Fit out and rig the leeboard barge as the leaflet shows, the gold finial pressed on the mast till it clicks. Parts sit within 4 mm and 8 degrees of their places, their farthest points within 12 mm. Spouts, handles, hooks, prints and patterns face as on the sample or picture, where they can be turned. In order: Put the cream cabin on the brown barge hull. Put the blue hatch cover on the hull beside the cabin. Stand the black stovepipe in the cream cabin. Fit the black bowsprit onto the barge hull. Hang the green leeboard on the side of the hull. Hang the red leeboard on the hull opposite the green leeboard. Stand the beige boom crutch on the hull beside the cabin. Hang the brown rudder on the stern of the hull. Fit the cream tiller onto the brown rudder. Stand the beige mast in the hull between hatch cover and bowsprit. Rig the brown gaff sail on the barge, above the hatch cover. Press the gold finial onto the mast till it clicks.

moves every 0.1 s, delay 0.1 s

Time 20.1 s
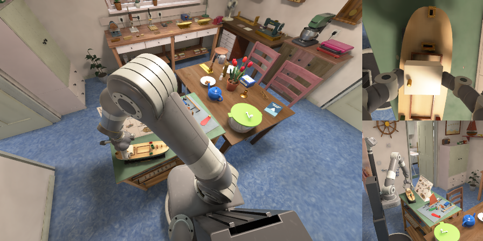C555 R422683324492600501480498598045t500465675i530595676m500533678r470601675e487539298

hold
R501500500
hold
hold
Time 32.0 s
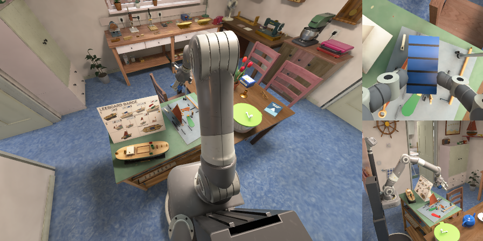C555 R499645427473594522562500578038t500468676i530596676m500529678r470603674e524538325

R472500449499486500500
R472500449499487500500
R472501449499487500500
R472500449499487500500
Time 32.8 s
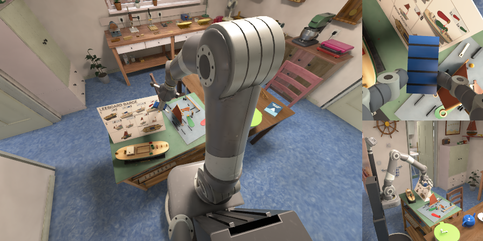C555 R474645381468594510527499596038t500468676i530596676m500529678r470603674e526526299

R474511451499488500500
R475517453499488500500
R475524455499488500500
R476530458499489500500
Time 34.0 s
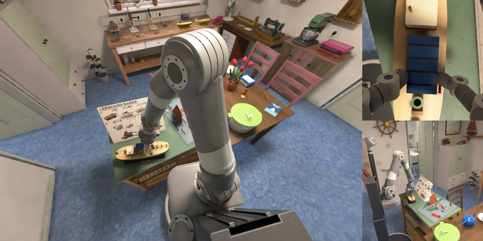C555 R447683331468595494483500599038t500468676i530596676m500529678r470603674e511532307

R500511500
R500503500
hold
hold
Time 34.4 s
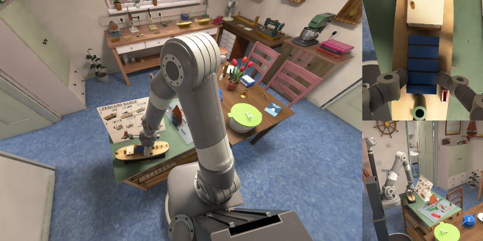C555 R447688331468594494483500598038t500468676i530596676m500529678r470603674e510535313

hold
R500501499
R499503499
R499504499
R500503500
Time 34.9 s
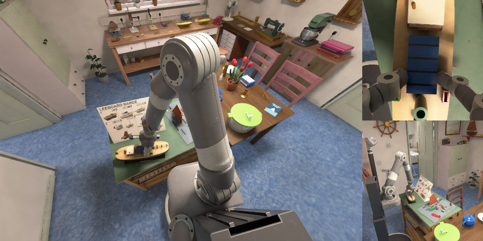C555 R446688330468594494483500598038t500468676i530596676m500529678r470603674e509535313

R501503500
R500503500
R500504500
R500504500
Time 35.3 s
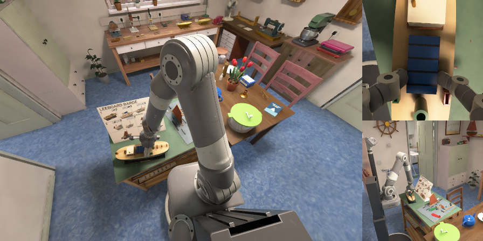C555 R446690330468594494482500598038t500468676i530596676m500529678r470603674e509536315

hold
hold
hold
Rt500506499i500499500m500491498r500503498
Rt500499500i500499500m500499500r500501500
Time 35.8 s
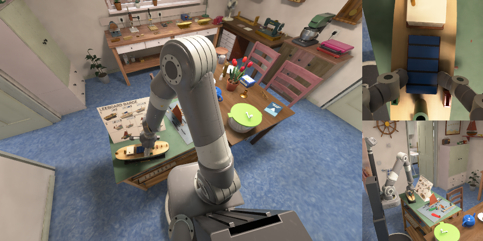C555 R446691330468594494483500598038t500468676i530596676m500529678r470603674e509537316

Rt500498500i500501500m500501500
Rt500497500i500501500m500502500
Rt500497500m500503500
Rt500495500i500508496m500506500r500506496
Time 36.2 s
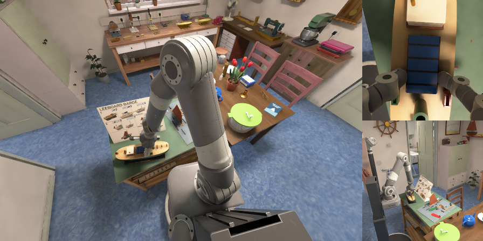C555 R446691330468594494483500598043t500465676i530596676m500531678r470603673e509537316

Rt500496500i500516491r500514491
Ri500521487r500517488
Rt500499500i500519487r500515489
Rr500510492
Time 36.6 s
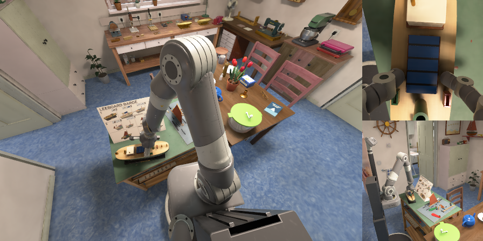C555 R446691330468594494483500598052t500461676i530613667m500536678r470616664e509537316

Ri500508493r500505495
Ri500505496r500504497
Rr500503497
Ri500504496r500504496
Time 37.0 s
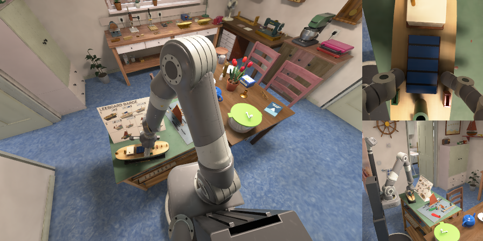C555 R446691330468594494483500598052t500461676i530622659m500537678r470622659e509537316

Ri500502498r500502498
R500495500
R500485500
R504475506501500499500t500508500m500491500
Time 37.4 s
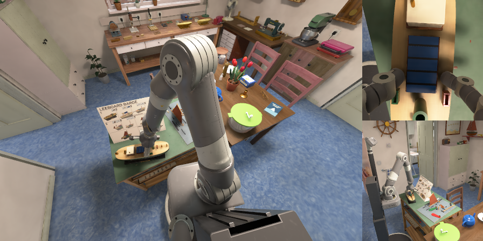C555 R446689330467594494483500598052t500461676i530625657m500537678r470625657e509536315

R509467518502500498500t500512500m500487500
R513464529502500496500t500512500
R517463537501500494500t500504499i500499501m500494498r500499501
R518463541502500494500t500512497i500494505m500483494r500494505
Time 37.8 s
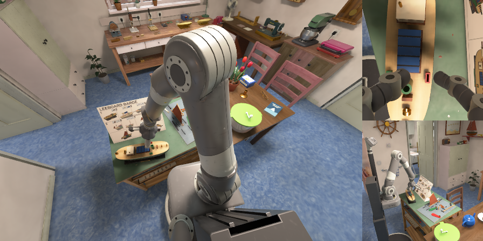C555 R451675340471596497483498598031t500471676i530625657m500525678r470625657e513530303

R519463541502500494500t500502499i500499500m500496499r500500501
R520463541502500494500t500510497i500496503m500486496r500496503
R520465542502500493500t500498501i500504497m500507503r500503497
R520468544503499493500
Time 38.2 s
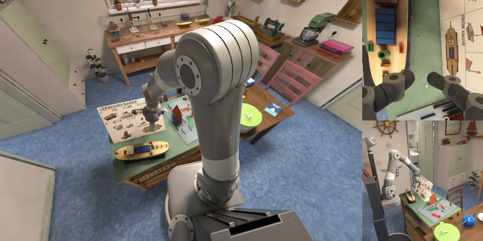C555 R459658358479598499483497598014t500478674i530621659m500515675r470621660e518527297

R521472547503499493500t500496502
R522479549503500493500
R523487551503500493500
R523494551503500492500
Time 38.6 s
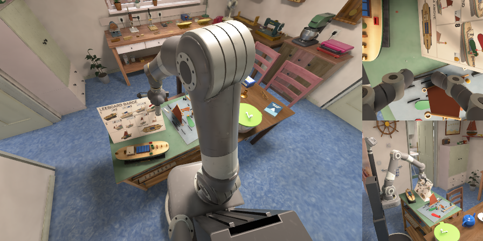C555 R469647379489599503481495598025t500475675i530625657m500523678r470624657e518527300

R524498552503500492500
R524500552503500493500
R524500553504500493500
R523503552504499493500
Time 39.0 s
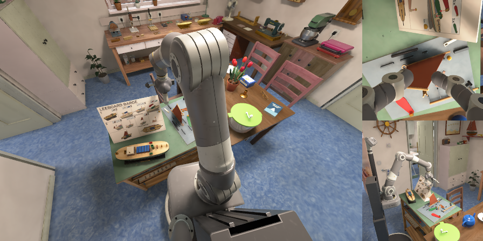C555 R480646402500600507481493598025t500475676i530625657m500523678r470624657e514534312

R523508551504499493500
R522516548504500493500
R522525546504500493500
R520533543504500494500
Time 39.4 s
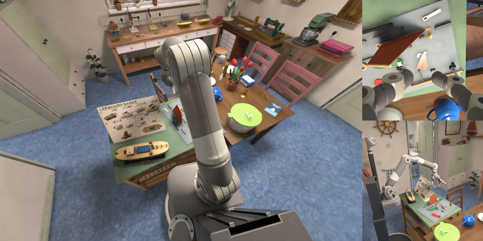C555 R491651424511599511479491597025t500475676i530625657m500523678r470624657e510544326

R518538540504500495500
R517540538504500495500
R516542536503499495500
R515544535503499495500
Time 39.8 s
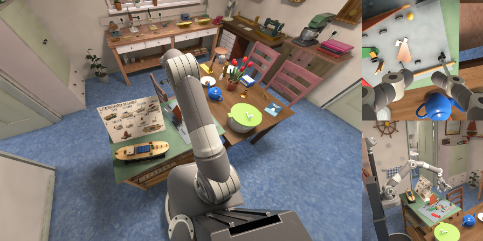C555 R499667442520597515479489597025t500475676i530625657m500523678r470624657e506559341

R516545535504500495500
R516544534504500496500
R514542533503499496500
R512537529503499497500
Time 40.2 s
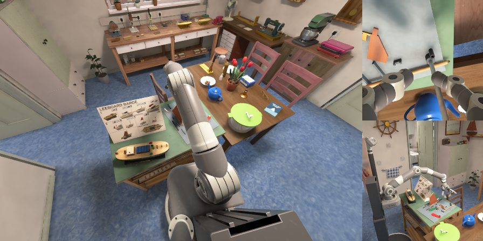C555 R507686457527595518477488597025t500475676i530625657m500523678r470624657e505580354

R508527521503499498500
R505515511
R502506504
R500501501501500500500
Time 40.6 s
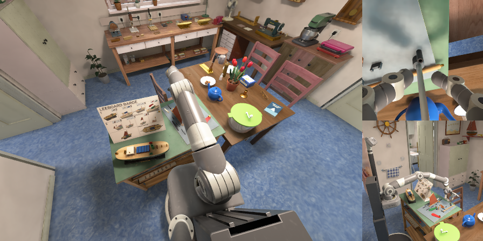C555 R510697465530593520476487596025t500474676i530625657m500523678r470624657e507597360

hold
hold
hold
R500507501
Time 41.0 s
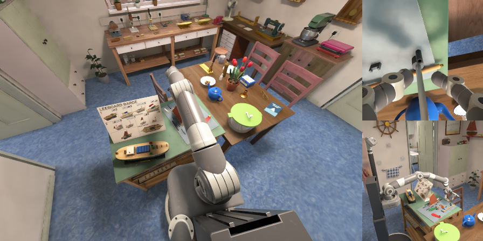C555 R510697465530593521476486596025t500474676i530625657m500523678r470624657e506597360

R500514501
R500518500
R500518500
R499517500
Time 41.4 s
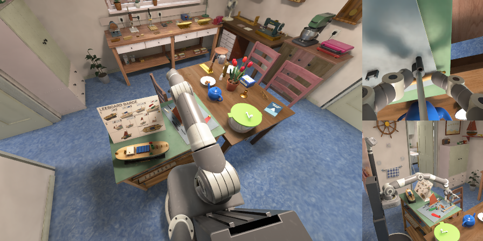C555 R510703465530593521476486596025t500474676i530625657m500523678r470624657e506600361

R499515500
R500508500
hold
hold
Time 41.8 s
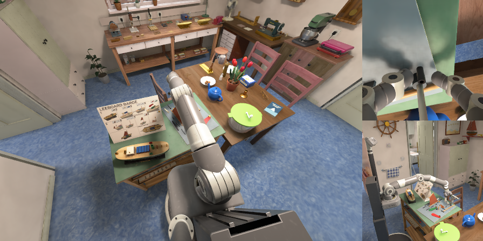C555 R510708465530593521476486596025t500474676i530625657m500523678r470624657e506605361

Rt500504500m500496500
hold
Rt500504500m500496500
Rt500504500m500496500
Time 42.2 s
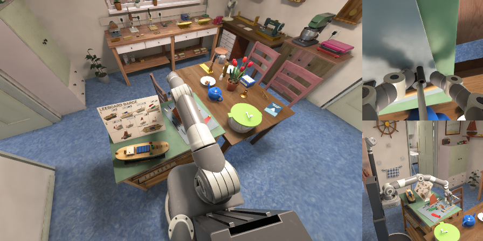C555 R510708465530593521476486596020t500477676i530625657m500520678r470624657e506605361

Rt500504500m500496500
Rt500504500m500496500
Rt500504500m500495500
Rt500504500m500496500
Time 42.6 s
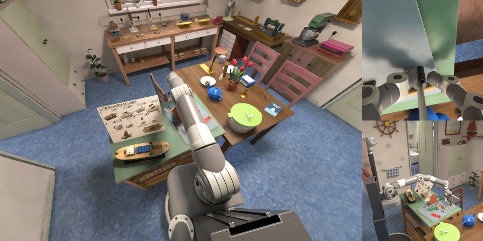C555 R510708465530593521476486596011t500481676i530625657m500516678r470624657e506605361

Rt500504500m500495500
Rt500501500m500497499r500500501
Rt500504498i500497503m500491496r500497503
Rt500508496i500493506m500486493r500493506
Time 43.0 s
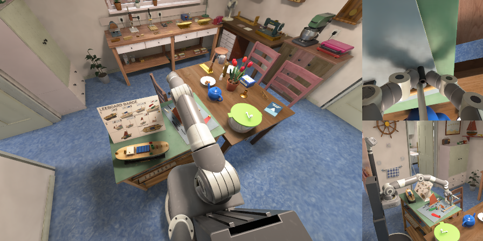C555 R510707465530593521476486596008t500483676i530625657m500514678r470625657e506605361

Rt500509496i500491508m500486494r500493506
Rt500510496i500492507m500486494r500492506
Rt500510496i500492506m500485494r500492506
Ri500492506r500492506
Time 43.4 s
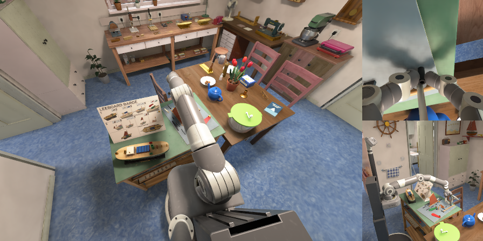C555 R510708465530593521476486596005t500484675i530616664m500512677r470616664e506605361

Ri500494504r500492505
R500498500t500511496r500492505
R498490500i500499500r500492505
R495480499500500499500m500484493r500492505
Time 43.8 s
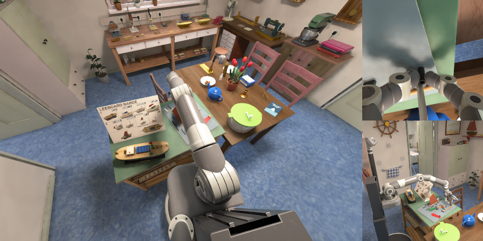C555 R510707465530593521476486596005t500484675i530605672m500512677r470607670e506604361

R491469493500498499500t500510496r500492505
R488462485500495500500
R485457477500492500500
R483455471500491500500
